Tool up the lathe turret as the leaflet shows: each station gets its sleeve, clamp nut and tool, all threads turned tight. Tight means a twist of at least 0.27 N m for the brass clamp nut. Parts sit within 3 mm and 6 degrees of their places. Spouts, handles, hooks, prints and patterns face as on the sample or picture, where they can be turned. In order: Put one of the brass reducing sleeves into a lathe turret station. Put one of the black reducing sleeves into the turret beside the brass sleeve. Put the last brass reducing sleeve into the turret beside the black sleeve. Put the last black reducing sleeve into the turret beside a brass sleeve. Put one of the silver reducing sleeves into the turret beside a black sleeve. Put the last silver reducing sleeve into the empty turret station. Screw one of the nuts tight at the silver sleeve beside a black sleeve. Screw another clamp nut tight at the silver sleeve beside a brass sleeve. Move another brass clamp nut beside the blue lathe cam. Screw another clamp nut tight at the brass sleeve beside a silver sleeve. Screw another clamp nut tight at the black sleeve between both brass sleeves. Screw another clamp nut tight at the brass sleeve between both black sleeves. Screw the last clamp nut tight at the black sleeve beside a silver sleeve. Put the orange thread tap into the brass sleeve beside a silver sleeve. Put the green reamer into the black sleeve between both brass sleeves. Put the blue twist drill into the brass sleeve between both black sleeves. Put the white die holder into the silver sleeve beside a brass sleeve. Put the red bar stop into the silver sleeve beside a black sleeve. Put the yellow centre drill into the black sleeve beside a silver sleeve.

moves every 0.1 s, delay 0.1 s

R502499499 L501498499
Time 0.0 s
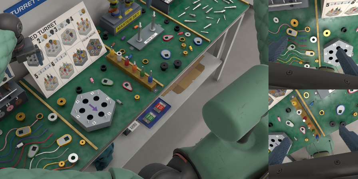C555 R507718503500600500587500550110e632680509 L403732436500600500587500550110e397695310

B500495504
L502498500 B501483513
B503469525
B505456535
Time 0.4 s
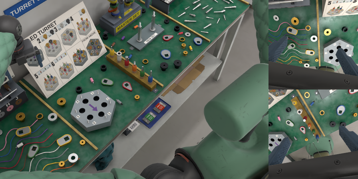C555 R505718503501600500585499553110e632680514 L404733432501600500585500553110e404694307

B506447541
R502499501 B506445543
B505448540
B504456535
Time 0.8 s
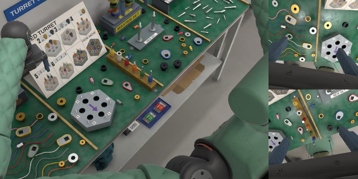C555 R505718507500600500578500562110e629680528 L413732425500600500578500562110e421694301

B503469525
B501485512
hold
hold
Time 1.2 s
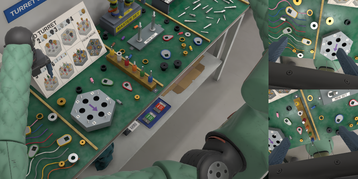C555 R503718508500600500574500567110e624680538 L416732420500600500574500567110e436695295

hold
hold
hold
R511508498500501501460 L505510507500501500460
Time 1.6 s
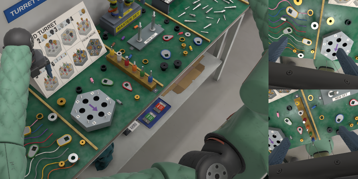C555 R503718507500600500574500567110e625680538 L416732420500600500574500567110e436695296

R519519493500501501460 L507523512500502500460
R525530491499501500460 L509535516500502501460
R529537491499501500460e518519510 L510542519500502501460e493507521
R530542491500502500470e519519509 L510546520500502500466e492507523
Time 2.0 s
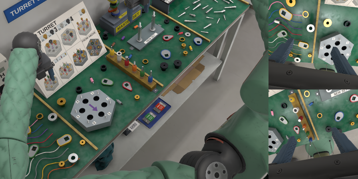C555 R511728504500600500575500566069e631684541 L418744425500600500576500565073e434697299

R529541491e517520509 L511545520e493507524
R529542491500501500500e517523509 L511547519500502500500
R529543491500501500500e517523508 L510547519
R528544491499502500500e516523507 L510546519501502500500
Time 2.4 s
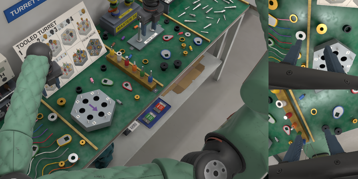C555 R525749500500600500577500564050e643693545 L423767435500600499578500563050e431701309

R527543492e516524507 L509545517501502500500
R527544492500501500500e514524506 L507539512500502501500
R526543492500501500500e513522505 L504528507500502501500
R525544492500502500500 L503514503
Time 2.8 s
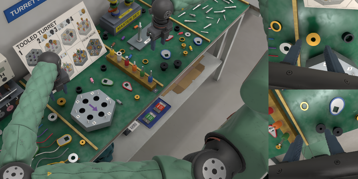C555 R536769497500600500578500562050e651702548 L425785440500600499580501560050e429705316

R523543492
R517537495500501500500 L501498500
R511529497500501500500
R505515499
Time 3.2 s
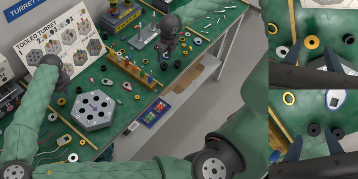C555 R543784495500600500579500561050e655710549 L426786441499600500580501560050e428706316

R502504499
hold
hold
hold
hold
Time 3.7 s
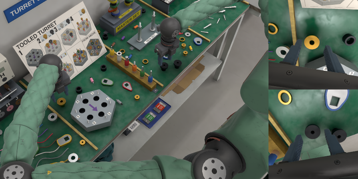C555 R543786494500600500580500561050e655712549 L425786441500600500580501560050e428706316

L502497499
R502498500 L502496499
hold
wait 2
L502506498
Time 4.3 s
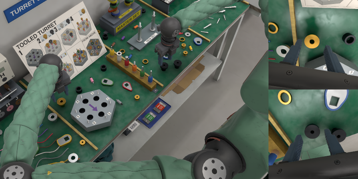C555 R543786494500600500580500561050e655712549 L426786441500600500580501560050e428705316

L502513496
L501515496
R501498500 L501512498
L501507500
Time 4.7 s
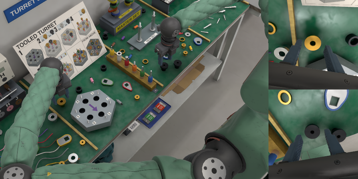C555 R543786494500600500580500561050e655712549 L426790439500600500580501560050e428708316

L501501500
hold
hold
L501498500500500500460
L501498500500500500460
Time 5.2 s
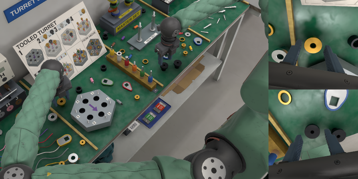C555 R543786494500600500580500561050e655712549 L426793439500600500580501560050e428709316

L501498500500500500460
L501498500500500500460
L501498500500500500490
L501498500500500500490
L502492500500500500490
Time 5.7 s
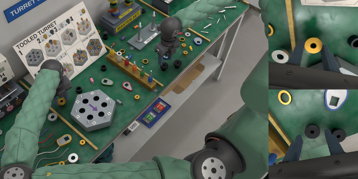C555 R543786494500600500580500561050e655712549 L426793439500600500580500560038e428709316

L502480500
L509468500
L520461500500501500500e502486503
L530462501500502500500e502485505
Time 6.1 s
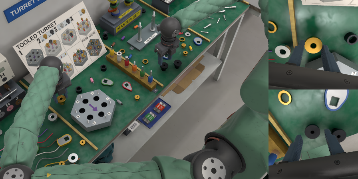C555 R543786494500600500580500561050e655712549 L427786439500600500580500560038e428707315

L536463502e502485507
L541470501500501500500e502487509
L545479501500501500500e501489511
L548485502500502500500e500491514
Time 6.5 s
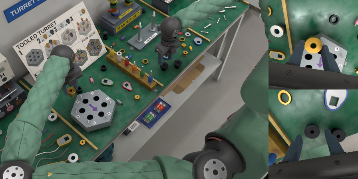C555 R543786494500600500580500561050e655712549 L444770440500600500581500558038e430699315

L549489502e500492517
L541497501500501499500e499497516
L529507501500502499500e498501515
L517511500e498503512
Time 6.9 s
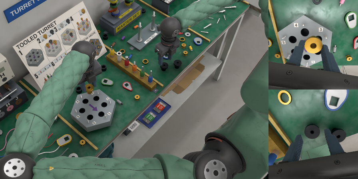C555 R543786494500600500580500561050e655712549 L461768440500600500582500557038e430696319

hold
hold
hold
L501498500
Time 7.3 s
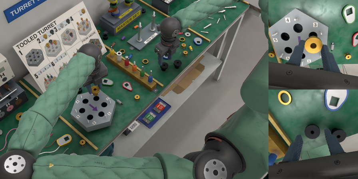C555 R543786494500600500580500561050e655712549 L465771441500600500583500556038e430697320

R501503499 L502506500
R500509496e493504501 L502519499
R500513496e492506501 L501522498
R500513498e493509501 L500513498
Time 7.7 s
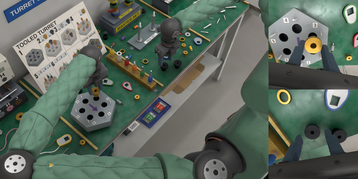C555 R543789494500600500580500561050e654713550 L465777440500600500583500556038e429699321

R501510498e495507501 L502507499
R502504499 L502507500
L501509500
L501509500
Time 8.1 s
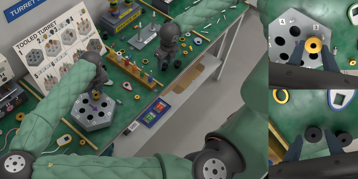C555 R543793493500600500580500561050e654714550 L465781440500600500583500556038e429701322

L501508500
L501506500
L501503500
hold
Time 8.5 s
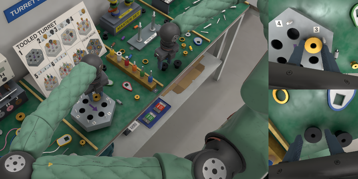C555 R543793493500600500580500561050e654714550 L465785440500600500583500556038e428703322

hold
R501499500500501500460 L501500500500500500511
R501499500500501500460
R501499500500500500460
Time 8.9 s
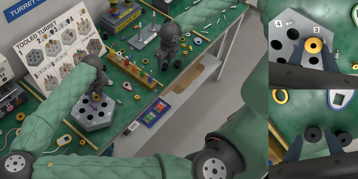C555 R543793493500600500580500560046e654714550 L465785440500600500583500556038e428703322

R501499499500500500462
hold
hold
R500492500500499500500 L501491499
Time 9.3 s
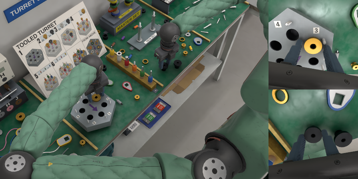C555 R543793493500600500580500560038e654714550 L465786440500600500583500556049e428703323

R499478499 L501478499e502491502
R493465495500498500500 L496467498
R483459487500496500500 L488461496
R473458482500495500500e465479496 L474468493
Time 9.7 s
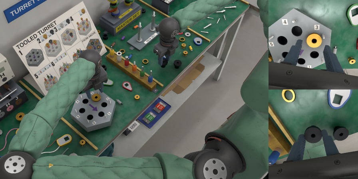C555 R541783492500600500578500562038e653710549 L463776440500600500583500556049e429700321

R467460479500495500500e459478494 L460481490
R466461479500496500500e459480493 L453493487
R467462478500496500500e459483492 L452498487
R465468477500495500500e456486491 L452499488500500501500
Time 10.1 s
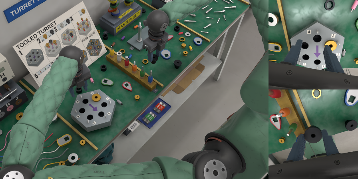C555 R527766483500600500574500567038e637700547 L446769436501600500583499556049e430700312

R461480474500495501500e450490488 L452501488
R457491472500495501500e445495486 L451503487
R456499472500496501500e445501485 L452504488
R455503471500496500500e443505483 L451505488
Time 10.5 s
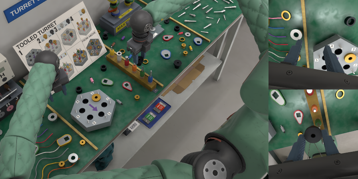C555 R509759472500600500569500573038e617694541 L424771430501600500583500555049e431703305

R457505471500495500500e445507481 L453506488
R457505471500495501500e447507479 L453507488
R456506471500496501500e448509477 L454509488
R456506472500496501500e449510475 L455512488
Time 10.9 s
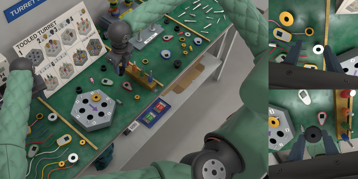C555 R489762459501600500564500577038e594695533 L403775425501600500583500555049e431706302

R456506472500495501500e451510473 L457515489
R456504472500495501500e452510471 L465518491
R456502471500495501500e452511468 L478521494
R457503472500496501500e456511468 L490517497
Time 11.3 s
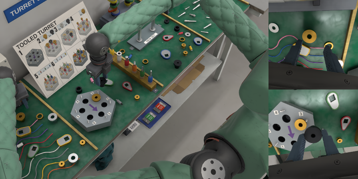C555 R467765445501600500557500582038e569698518 L385784420501600500583500555049e430710303

R460509474500496501500
R471517481500496501500 L501499500
R486524491500497501500
R497521499
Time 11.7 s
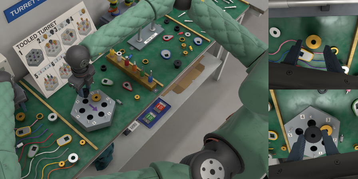C555 R454771436500600500553500585038e558701510 L384786420500600500583500555049e430711303

R501509501
hold
hold
hold
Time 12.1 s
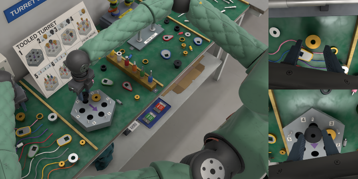C555 R453776436500600499553501585038e556705509 L384786420500600500583500556049e430711303

R501503501 L502506499
R501508501 L503513499
R501508500 L502515499
R501506500 L501512499
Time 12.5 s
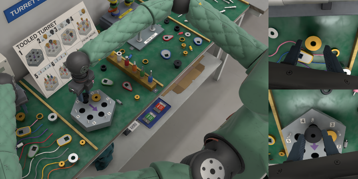C555 R453778436500600499553500585038e556706509 L384790420500600500583500556049e430712303

R501505500 L501505499
R501507500 L502500500
R501509500
R501509500500499500500
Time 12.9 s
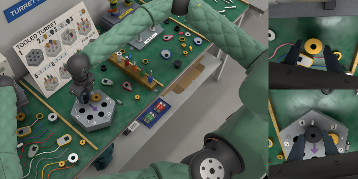C555 R453782436500600500553500585038e556708509 L384793420500600500583500556049e430714303

R501506500
R501504500
hold
hold
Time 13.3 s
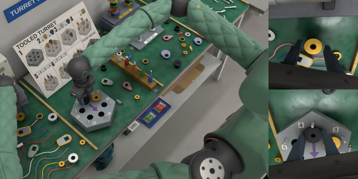C555 R453785436500600500552500585038e555710509 L384793420500600500583500556049e430714303

hold
R501500500500500500511 L501498500500500500460
L501498500500500500460
L501498499500500500460
L501498499500500500462
hold
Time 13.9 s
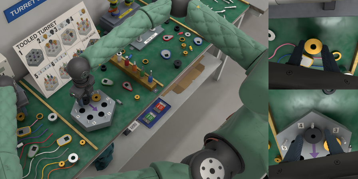C555 R453786437500600499552500585049e555711509 L384793420500600500583500555038e430714303

hold
R502491500 L502491500500501501500e499496507
R502478500 L502478500500503501500
R510468505500501501500e505486502 L510465501500508500500
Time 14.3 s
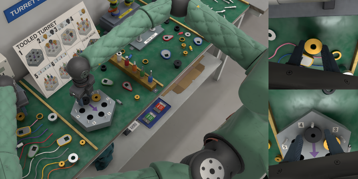C555 R453784437501600500552500585049e555710509 L384792420500600500584500555038e430713303

R524467513500502501500e516484512 L523459501500513500500
R536475521500502500500e526488521 L536462502499516500500
R544486524500502500500 L544468504499517500500
R547492527500502500500 L548475505500517499500
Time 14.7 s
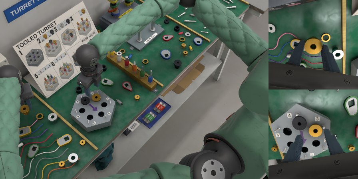C555 R464772443500600500554500584049e564702515 L395776420499600500593501537038e431709300

R547493527500502499500 L550479504500517499500
R547491527500502499500 L551480503500517500500e501494501
R547490526500502499500 L552481504500517500500e501491502
R547489526500502499500 L553483504500517499500
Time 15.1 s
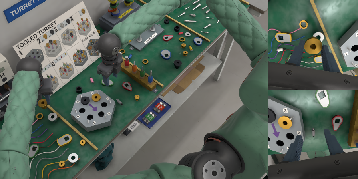C555 R484769454500600500556500583049e582700528 L416768422499600500599501513038e433706296

R547489526500502500500e543497520 L553484504500517499500
R546490526500502500500e545497519 L552488504499517500500
R546490526500502499500e546500518 L553491504499517500500
R547492527500502499500e548503517 L548503504500517499500
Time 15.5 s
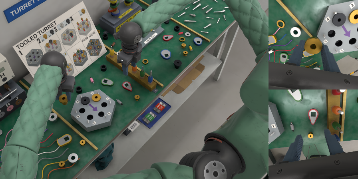C555 R503765465499600500559500581049e603697538 L438763424499600500599501488038e433703297

R547495527500502499500e549504515 L536521503500517499500
R547499527500502499500e551507514 L521533501500514499500
R546503526500502500500e552509512 L509532500500509500500
R545509525500502500500e551512510 L503521500500505500500
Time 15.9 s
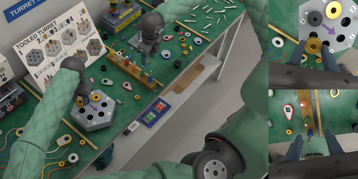C555 R526765478499600500561501579049e632698546 L451774425500600500594500465038e432706300

R545516525500502499500e548516508 L501509500
R543522524500502499500e545519506 L501500500
R541524523e544520504
R541525523500502500500e546521502
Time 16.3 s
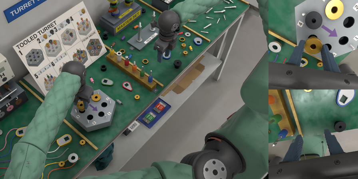C555 R544773489500600500563500577049e654705548 L451777425500600500593500463038e431706301

R541524523e548521500
R535522519500502500500e539518498
R525523514
R513517507501501500500
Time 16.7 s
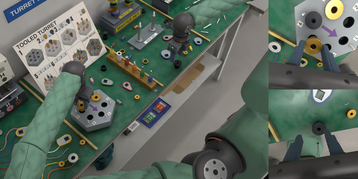C555 R558783497500600499566501575049e670711548 L451777425500600500593500463038e431707301

R505507502
R502501500500501500500
L501498499
hold
